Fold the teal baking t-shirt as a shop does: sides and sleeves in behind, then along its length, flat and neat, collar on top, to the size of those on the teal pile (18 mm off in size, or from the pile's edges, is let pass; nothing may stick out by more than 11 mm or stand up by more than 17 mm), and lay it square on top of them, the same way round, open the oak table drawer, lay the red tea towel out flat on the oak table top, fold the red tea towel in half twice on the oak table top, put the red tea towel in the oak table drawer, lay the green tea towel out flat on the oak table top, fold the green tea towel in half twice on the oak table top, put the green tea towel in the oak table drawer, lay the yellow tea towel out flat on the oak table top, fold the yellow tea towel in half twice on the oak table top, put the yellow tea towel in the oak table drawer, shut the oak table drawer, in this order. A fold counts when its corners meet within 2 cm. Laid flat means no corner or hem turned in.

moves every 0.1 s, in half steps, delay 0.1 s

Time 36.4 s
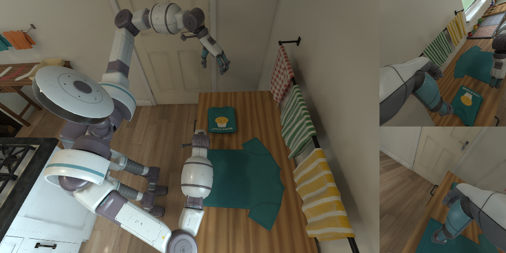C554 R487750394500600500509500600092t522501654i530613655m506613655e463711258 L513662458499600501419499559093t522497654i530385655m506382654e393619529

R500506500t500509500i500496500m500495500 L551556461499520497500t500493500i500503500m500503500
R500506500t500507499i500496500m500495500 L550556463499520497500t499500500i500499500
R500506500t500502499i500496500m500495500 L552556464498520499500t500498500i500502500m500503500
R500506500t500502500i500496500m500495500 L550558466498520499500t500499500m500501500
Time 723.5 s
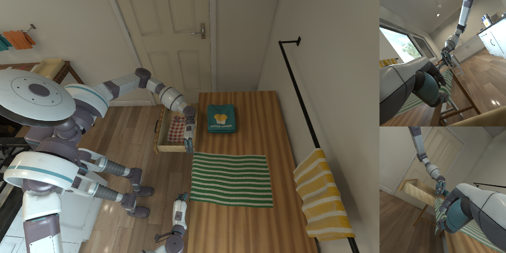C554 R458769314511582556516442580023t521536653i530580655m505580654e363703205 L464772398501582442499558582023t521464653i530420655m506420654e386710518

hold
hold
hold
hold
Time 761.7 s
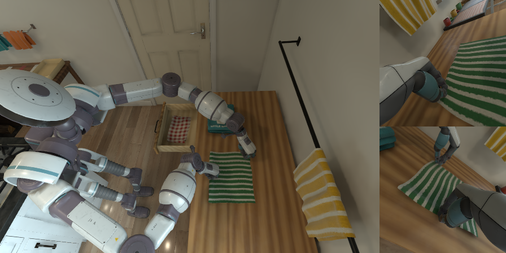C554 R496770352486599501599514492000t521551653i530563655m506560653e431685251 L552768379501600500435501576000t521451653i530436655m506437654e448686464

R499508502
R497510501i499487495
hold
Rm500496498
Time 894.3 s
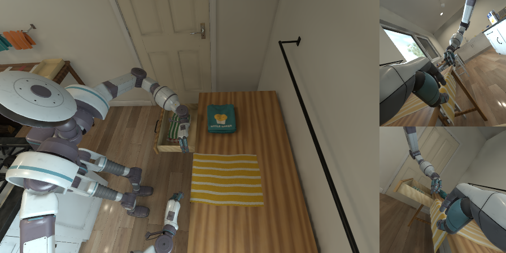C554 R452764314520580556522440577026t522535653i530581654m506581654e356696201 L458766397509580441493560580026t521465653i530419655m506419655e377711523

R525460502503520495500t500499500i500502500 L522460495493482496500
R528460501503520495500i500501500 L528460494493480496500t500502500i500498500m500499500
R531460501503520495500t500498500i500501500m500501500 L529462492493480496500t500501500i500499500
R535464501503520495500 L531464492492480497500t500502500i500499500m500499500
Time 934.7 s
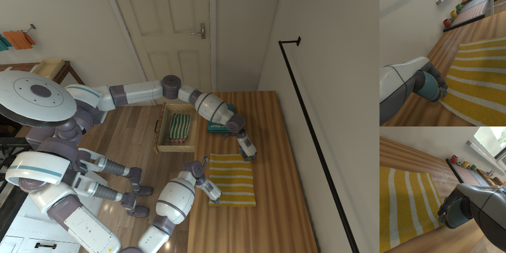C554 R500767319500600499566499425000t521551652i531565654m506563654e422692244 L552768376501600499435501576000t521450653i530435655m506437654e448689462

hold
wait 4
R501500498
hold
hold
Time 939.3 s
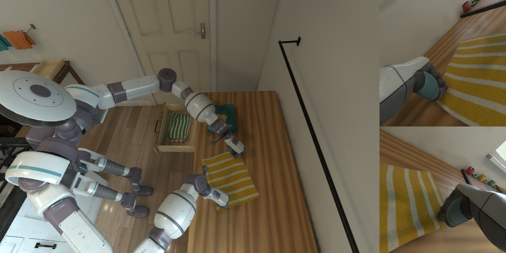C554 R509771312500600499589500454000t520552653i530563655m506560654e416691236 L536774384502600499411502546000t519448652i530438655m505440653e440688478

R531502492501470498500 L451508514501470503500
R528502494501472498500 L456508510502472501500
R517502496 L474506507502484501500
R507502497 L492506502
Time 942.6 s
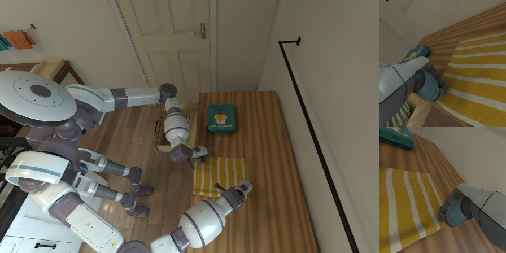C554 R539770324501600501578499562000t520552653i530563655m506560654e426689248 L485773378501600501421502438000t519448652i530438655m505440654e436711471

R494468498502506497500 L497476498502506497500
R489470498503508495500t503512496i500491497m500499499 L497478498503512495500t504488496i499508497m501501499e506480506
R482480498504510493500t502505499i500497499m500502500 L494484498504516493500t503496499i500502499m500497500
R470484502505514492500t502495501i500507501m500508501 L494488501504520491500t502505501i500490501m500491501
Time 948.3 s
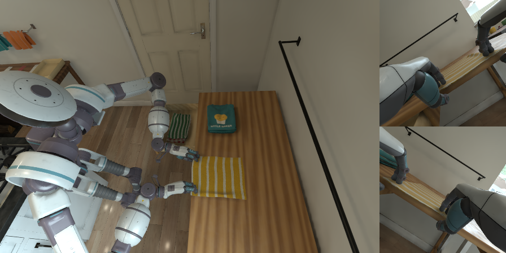C554 R468775331563578502578437503029t521533654i530582655m505583655e374727222 L470778382560579487423562517032t521468653i530416655m506414655e414709501

R493506500500500481500t500503500i500496500m500496500 L493504500496500481500m500505500
R492504502501500479500t500502500i500499500m500499500 L490506501496500481500t500496500i500503500m500505500
R492506502501500479500t500505499i500496499m500498499 L490506501496500481500t500497499m500502499
R493506500501500479500t500500501i500498500m500497500 L491506499495500478500t499500500m500502500
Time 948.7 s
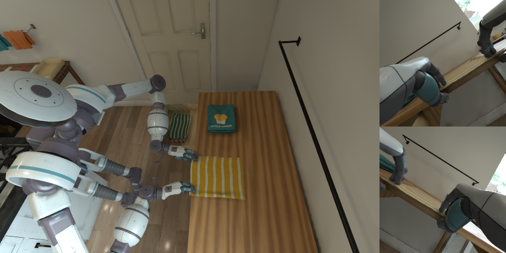C554 R467776331573569502569427502020t522539653i530579655m506580655e371730223 L469778382570570485432572515024t522464653i530420655m506419655e412714500

R492506502501500479500t499500500i500499500m500499500 L493506500495500478500t500498500i500503500m500504500e496522488
R496504502500500486500t500505499i499495499m500497500 L496504500496500483500t500496499i500504499m500502499
Rt500501500i500499500m500499500 Lt500500501i500502500m500502500
Rt501505499i500496499m500497499 L500502500t500501500i500501500m500501500
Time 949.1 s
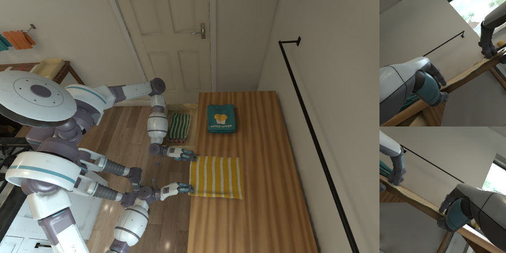C554 R465776331581558503558419502016t521541653i530577654m506578655e368734224 L467778382579559483443581513019t522461653i530422655m506422655e411718498

Rt500496501i500500501m500499500 Lt500494499i500505499m500503500
Lt500499500i500501500m500501500
Rt499497501m500499500 Lt500495499i500504499m500502499
R500498500t500503501i500495500m500495500 L500500500501500503500t501492498i499507498m500504498
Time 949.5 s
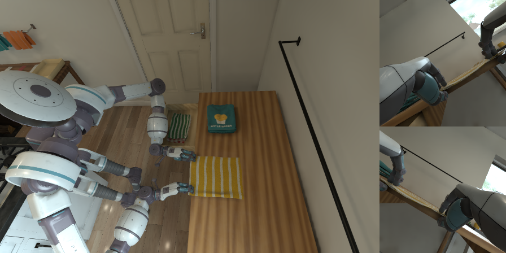C554 R465776331582558503558418502016t522541653i530577655m506577655e368734225 L467778382580558483444582513015t522458653i530424655m506423655e410718498

R497494501t500503500i500495499m500498500 L497496501t500500501i500503500m500503500
R497494501501500498500t500501500i500496499 L494494501499500497500t500500501m500504500
R496496500500500496500t500502499i500495499m500497499 L494496501499500494500t499501502i500498501m500504501
R497496501t500505500i500495500m500494500 L497496501t500497500i500498500m500505500
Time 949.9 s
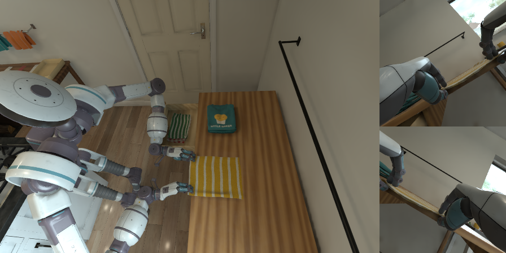C554 R465775331582558503557418502010t522543653i530573655m506575655e368734224 L467777382580558483444582513010t522456653i530426655m506426654e410718499

R497494501500500500500t500504500i500495500 L498496499500500500500t500496500m500505500
R497494501t500504500i500494500m500495500 L498496499t500495500m500506500
R496496500501500498500t500505500i500493500m500494500 L497496501t500496500m500506500
R497496501i500492499m500494500e504498500 L497494501t500495500m500506499
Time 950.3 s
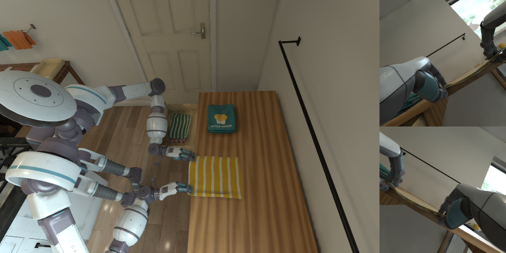C554 R464774331582557503557418502003t522546653i530569655m506569655e367734224 L466776382580557483445582512005t522453653i530424655m506431655e410718499

R497494501t500507499i500492498m500494499e506496499 L497492501t500495500m500507499
R499494502i500492498m500497499 L497492501t500494500m500506499
Rt501516495i499487496m501495497 Lt500494498i500503499m500503498
Rt501523492i499483493m501492496 L500500500t501486495i500508498m501505497
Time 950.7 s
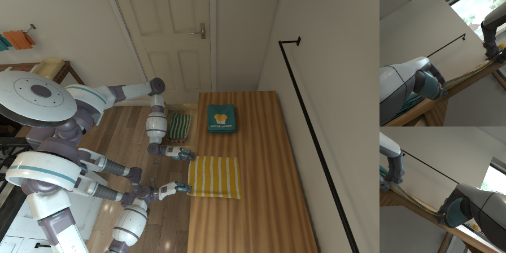C554 R464773332583556503556417502000t522545655i530566656m505565656e368733224 L465775382580557483444582512001t522451654i530424655m505435656e410718499

Rt502525491i498482493 Lt502480492i500513496m501508495
Ri498482493 Lt502478492i499513496m501509496
R500500500 Lt501479492
hold
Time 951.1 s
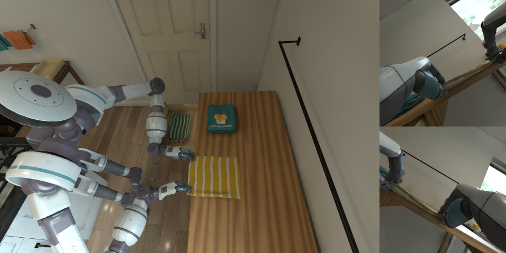C554 R464773332583556503556417502000t521546654i529565656m506565656e368733224 L465775382580557483444582512000t522449654i530427654m506435655e410718499

hold
R503490499498500506500 L503492499501500506500
R506478499499500513500 L504482500502500511500
R510464499499500521500 L509470501504500519500e510462514
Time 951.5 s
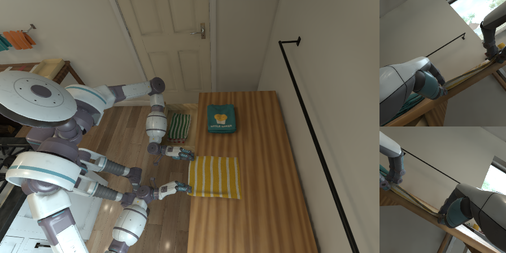C554 R464771332581558503558419502000t521546654i529565656m505565656e368733224 L466774382579559483442581513000t522449654i529427654m506435656e410717500

R513458499499500528500 L511462498506500528500e515452514
R517452496499500531500 L514456497507500530500e516448515
R518452497498500532500 L516456498507500530500e515448514
R522450500498500532500 L520454499507500530500e519444512
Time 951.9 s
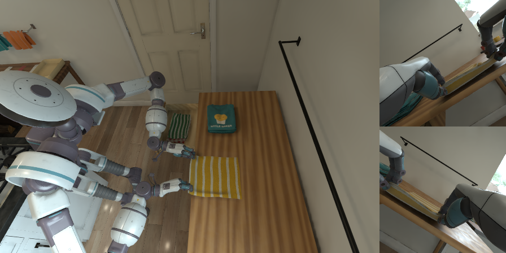C554 R467763331568573502573432502000t521545654i529565656m505565656e372726221 L468766382566574486428567516000t522449654i529427654m506435656e412708503

R527450498498500529500 L525452497507500530500e522442507
R530454498498500529500 L528454497507500530500e524442503
R535452497499500531500 L533452497507500530500e526438500
R537454498498500532500 L535456497507500530500e527440496
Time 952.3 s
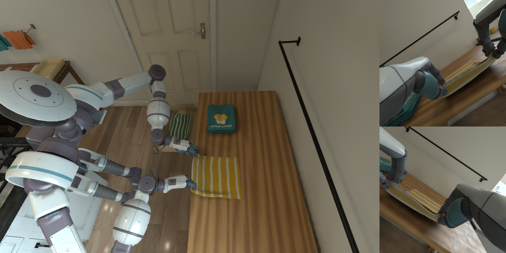C554 R472753331550587501587450503000t521545654i529565656m505565656e381717220 L473757381548587490415549519000t522448654i529427654m506435656e417697504

R540456497498500532500 L538458496507500530500e527442491
R543460497499500531500 L541460495507500530500e529442488
R545462496499500531500 L543464497507500530500e530442483
R548462495499500531500 L548466495507500530500e530446479
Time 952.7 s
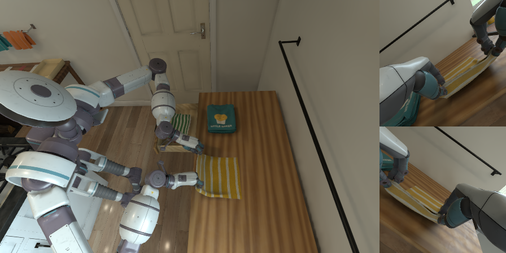C554 R480745330529596501596471503000t521545654i529565656m505565655e392707221 L481749381528596495406528521000t522448654i529427654m506435656e423684502

R551464495499500531500 L551466495507500530500e531452475
R551472495499500528500 L548470495506500528500e528458475
R545476496498500525500 L544476495504500524500e525464476
R535482497498500518500 L534484496503500518500
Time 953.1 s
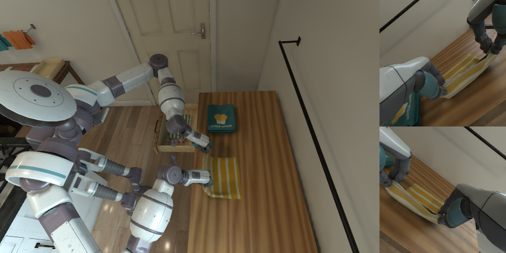C554 R491738329505600500600495503000t521545654i529565656m506565655e405697227 L491742379505600499402505522000t522448653i529427654m506435656e431672496

R524488499500500512500 L523488498502500511500
R513492499 L512492500501500506500
hold
hold
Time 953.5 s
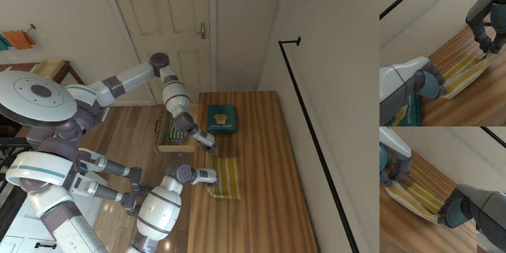C554 R494736329500600500600500503000t521545654i529565656m506565655e408695229 L494741379499600500402499522000t522448653i529427654m506435656e432670494

hold
hold
hold
R503502499499500502500 L503500499
R513502499500500504500 L513500499502500504500
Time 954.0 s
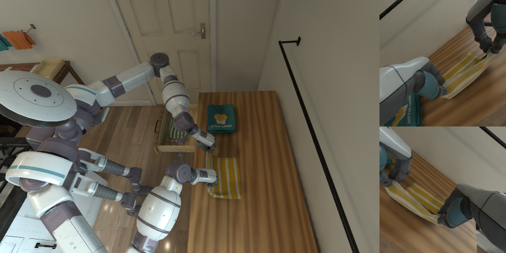C554 R494736329500600500600500503000t521545654i529565656m506565655e408695229 L494741379499600500402499522000t522448653i529427654m506435656e432670494

R528502497499500509500 L527502498502500508500
R548504495500500514500 L544506495503500514500
R561508494500500519500e536486533 L554508494504500517500e529488462
R565512492500500519500e538486537 L556510494504500519500e530488457
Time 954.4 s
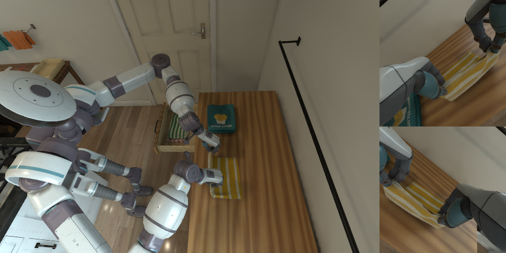C554 R500737329492600500600508503000t521545654i529565656m506565655e412695232 L501742378492600502403491521000t522448653i529427654m506435656e435670490

R564514493498500518500e539490539 L555512492504500519500e529494455
R558518495499500516500 L552516493504500517500e528502456
R555518495500500514500 L551516495503500514500e525506457
R553526496499500513500 L548524495501500513500e523510457
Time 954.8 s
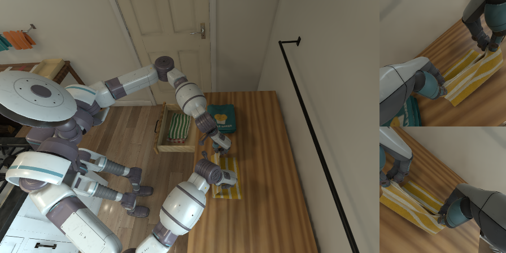C554 R514741327476597500597524503000t521545654i529565656m506565655e422693243 L513745377476597505405476521000t522448653i529427654m506435656e443669478

R551532495498500511500m501492496 L548532495502498511500
R548542495499500509500 L545540496503498509500
R547544494500500507500 L543544497503500509500
R543546497500500507500 L537544498502500508500
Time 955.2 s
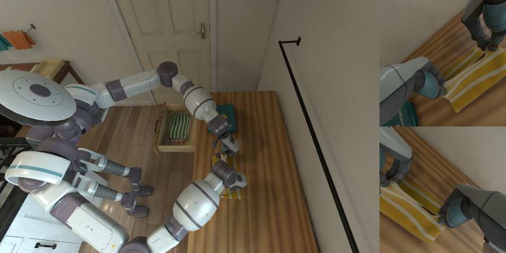C554 R525749326468595499595532503000t521545654i529565656m506565655e428694253 L523753376468594507408467520000t522448653i529427654m506435656e448673468

R537546498 L534542498
R530544498 L527542498500500500500
R524538496498500499500 L522538500e507514481
R518530497 L516528498
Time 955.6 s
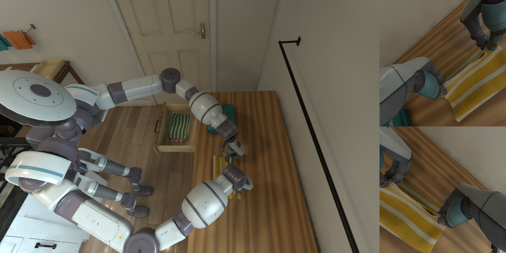C554 R532758325465594499594535503000t521545654i529565656m506565655e431697260 L529762376465593507409464520000t522448653i529427654m506435656e450677462

R511520498 L510520499
R506508499 L504508500
hold
L499500502
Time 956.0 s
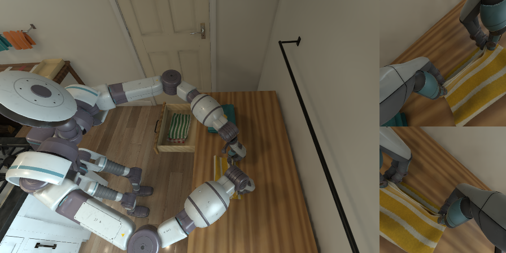C554 R533761325465594499594535503000t521545654i529565656m506565655e431699261 L530765375466594508408465520000t522448653i529427654m506435656e450679461

hold
R501502498 L502502501
R506508499 L506506499
R507512500 L508512498
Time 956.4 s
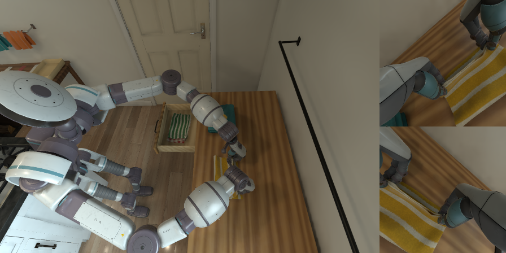C554 R533761325466594499594534503000t521545654i529565656m506565655e431699261 L530765376466594507408465520000t522448653i529427654m506435656e450679461

R510516499 L510516499
R510516499e503498507 L510514499
R508516498 L508512498
R508514498 L507512500
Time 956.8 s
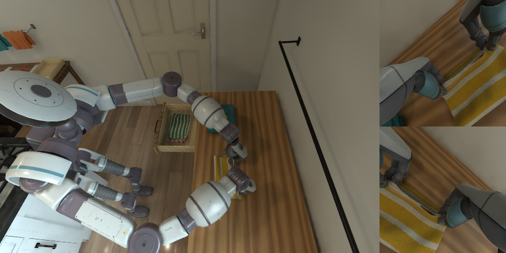C554 R535764325465594499594535503000t521545654i529565656m506565655e432699263 L533768375466594508408465520000t522448653i529427654m506435656e451681459

R507516500 L507514500
R507514500 L509514501
R504510498 L507510500
hold
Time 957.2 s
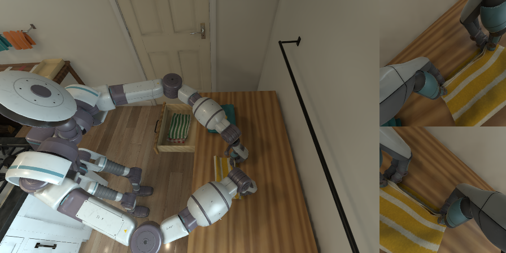C554 R537767325465594499594535503000t521545654i529565656m506565655e433700265 L534771375466594507408465520000t522448653i529427654m506435656e451682457

hold
hold
R500502500500500496500 L500504500500500496500
R502504501501500491500t502520494i500487495m500494497 L504504498498500492500t501486494i500510497m501506496
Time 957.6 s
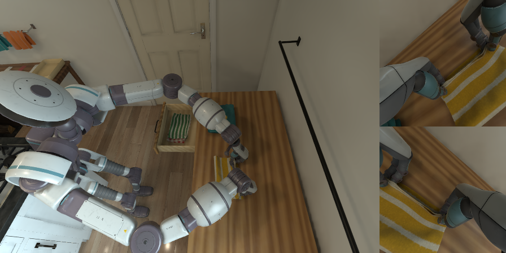C554 R537768325467594499594533503000t521545654i529565656m506565655e432701264 L534771375467594508408466520000t522448653i529427654m506435656e451682457

R502504501501500484500t501509497i501497498m500500498 L507506497497500486500t500499498i500505499m500499498
R503504499500500481500t500506498i501501499m500500499 L509506497496500481500t499503500i501505501m500498499
R503504499501500479500t500501499i500505500m500504500 L507506497495500478500t499507500i500501500m500494499
R504502500501500479500t499503499i500500498m500502499 L506504499495500478500t499505500i500501500m500497499e491498525
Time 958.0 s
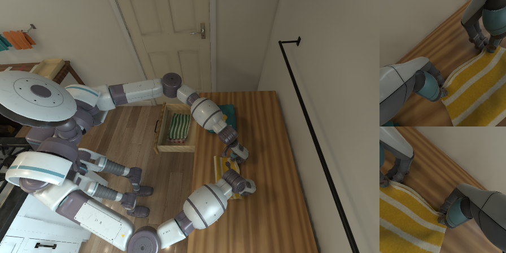C554 R538768325479598499598521503001t522547654i530569656m506567655e429703259 L536772374479598505405479521001t522452653i530430655m506431655e449683461

R504504500501500479500t499499499i500502498m500505499 L506502499494500480500t499508500i500496500m500494499
R504502500501500479500t499500499i500500498m500502499 L507500500494500480500t500502500i500498500m500499500
R506502499501500479500t500496499i500503499m500505500 L506504499496500481500t500503500i500496500m500496500
R507502500502500482500i500503499m500502500 L508502498496500483500m500499501
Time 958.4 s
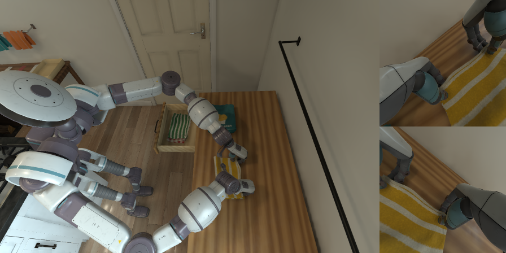C554 R540769325493600500600507503004t521546653i530571654m506571654e426705255 L538773374492600502403492521010t521458653i530428655m506427654e448684465

R507504500500500488500t500493500i500506500m500505500 L508500498496500488500t500504500i500495500m500495500
R507502500501500491500t500492500i500507501m500507500e497500493 L506502499498500492500t500507500i500492500m500493500
Rt500490501i500509502m500510501 L503502499t500510500i500490500m500490500
Rt500490501i500510501m500511501 Lt500511500i500489500m500489500
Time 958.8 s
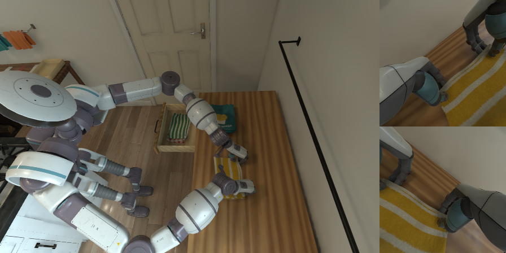C554 R542769325501600500600499503019t521538653i530578654m506578654e423707253 L540773374501600500402500521021t521463653i530421654m506421654e446686467

Rt500490500i500510500m500510500 Lt500511500i500492500m500492500
Lt501509500
Lt501507500
hold
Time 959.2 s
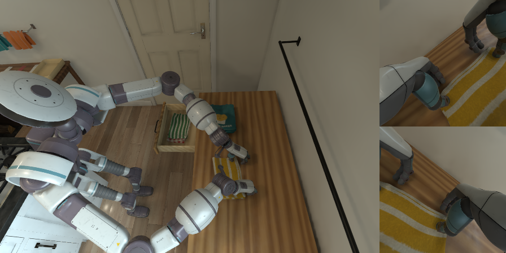C554 R542769325501600500600499503040t521528653i530589654m506589654e423707253 L540773374501600500402501521043t521474653i530411654m505411654e446686467

Lt500502500
hold
R500498500 L500498500t500499500
R500494500i500501500 L500494500t500501500
R500488500499500502500i500499500m500499500 L500488500t500497500
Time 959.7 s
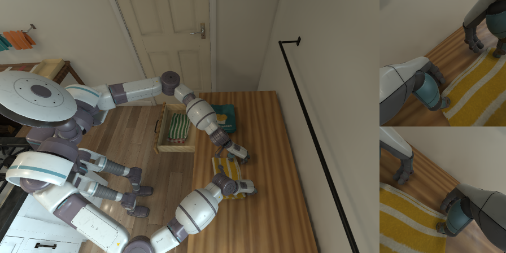C554 R542769325501600500600499503041t521527653i530589654m506589654e423707253 L540773374501600500402500521045t522476653i530411654m505411654e446686467

R499484502 L500484500501500503500t500495500i500503500m500502500
R499482502500500504500 L497484501t500498500i500501500m501500500
R497484501t501499500i500501500 L497484501500500504500t500498500i500501500m500501500
R496484500500500504500t501500500i499500500 L496486500501500506500i500499500e503482499
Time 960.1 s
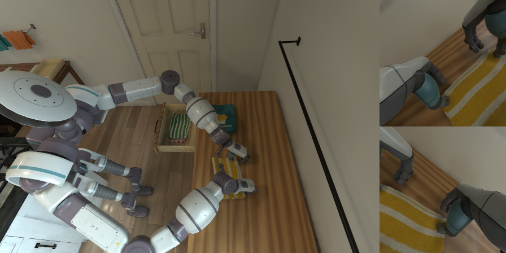C554 R541766325499600500600501503041t521527653i530588654m506588654e424705253 L539769374499600500402499521040t522473653i530413654m506412654e447684468

R496486500t501505500i500498500m500499500 L497486501
R494488501500500504500t500501500i500499500m501500500 L494486501501500503500
R492492502t500503500i500498500m500499500 L492490502500500504500
R487492501501500503500t500498500i500501500m500501500 L487490501501500506500
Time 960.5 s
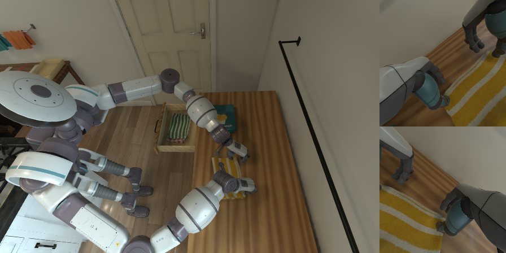C554 R540763325496600500600504503038t522529653i530587654m506588654e425703252 L538766374496600501402496521040t522473653i530412654m506412654e447681468

R481492500500500504500 L480492501
R475492498500500504500 L475492503501500503500
R468492501500500504500 L468492506502500504500
R461496501500500504500m500499500 L462492507501500506500
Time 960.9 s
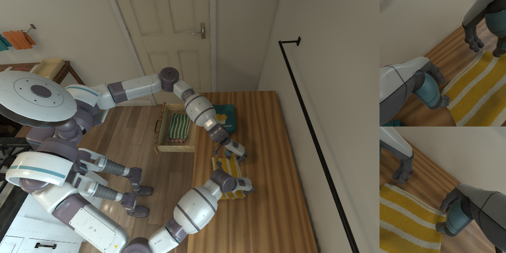C554 R535761325494600500600506503040t522528653i530588654m506589654e424703251 L534765374493600502403493521040t522472653i530412654m506412654e446680470

R458496502501498506500e486494477 L458492506e490488522
R454496501e485492476 L452494507501500503500e489488524
R450494501500500504500t500499500i500501500 L448494507501500506500m500499500e488488526
R442496501498500506500t500500501i500500501m500501500 L442496508
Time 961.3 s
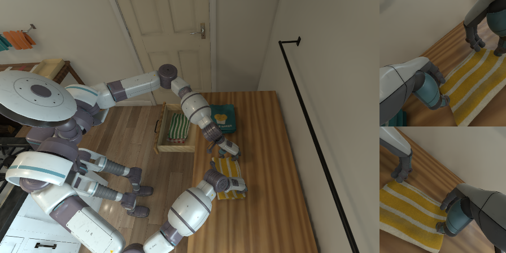C554 R524760326491600500600509504040t522528653i530588654m506588654e419702244 L522763376491600502403490521040t522472653i530412654m506412654e443678476

R440498502 L440498509501500506500
R441496503500500504500i500499500 L441498507
R445498500501500506500e481496478 L445500508501500506500
R457500501e486494481 L455500507
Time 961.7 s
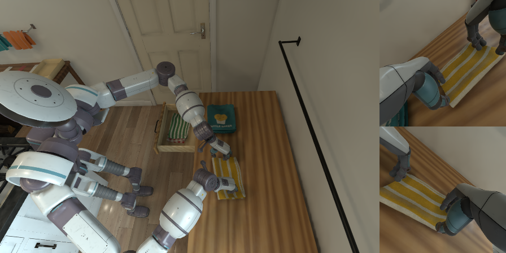C554 R513760326489599499599511503040t522528654i530588655m506589654e415703240 L511762377489599503403488521040t522472653i530412654m506411654e440678481

R468500501501500503500 L468500506
R480502501 L480502501501500503500
hold
L500500500
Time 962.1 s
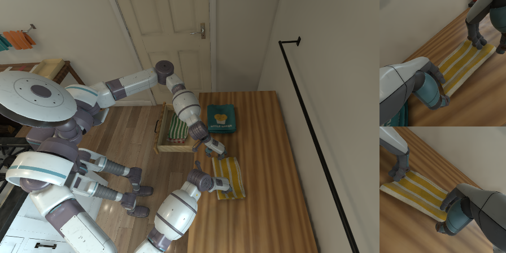C554 R507759326488599500599512504040t522528654i530588655m506589654e413702236 L505762378487599503403487521040t522472653i530412654m506411654e438678485

hold
R500500500
R500504500 L498504499
R501510498499496502500m500499500 L497508498500496500500
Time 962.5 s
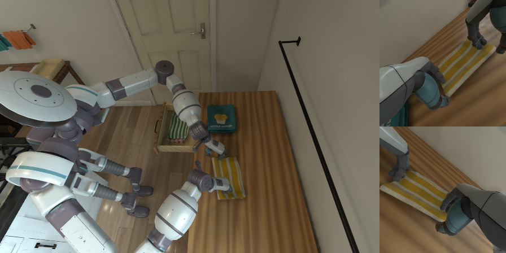C554 R507759326487599500599513504040t522528654i530588655m506589654e413702236 L505762378487599503403486521040t522472653i530412654m506411654e438678485

R502516497499494502500i500501500m500500501 L496516495500494500500
R502520497500492500500m500500501 L495520492500492500500e506506487
R502526494502490501500m500501500 L494524491501490503500
R502526494502490501500i500499500m500499499 L494524491501490503500
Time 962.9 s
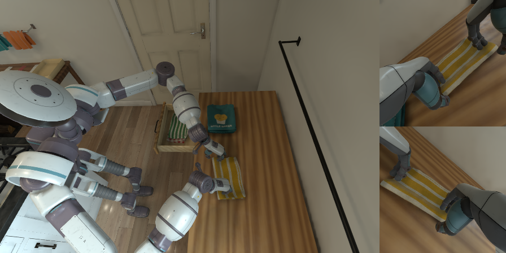C554 R507763326487599499599513509041t522528654i530589655m506589655e412703237 L504766377486599502402486516040t522472653i530412654m506411654e439679483

R502528494499490502500t500499499i500501500m500500499 L493528493502490501500
R502522497500492500500 L495522497500492500500
R502516497500494500500t500499500i500501500m500501500 L495516497500494500500
R499512497500496500500 L498512496500494500500
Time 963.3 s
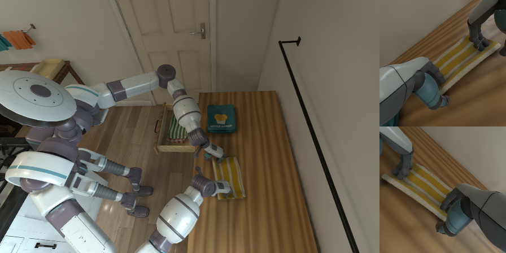C554 R507769324486599498598514515041t522527653i530589655m506589654e411705236 L502771376485599502402485509040t522472653i530412654m506411654e440682481

R499506497500496500500 L498508496
hold
hold
hold
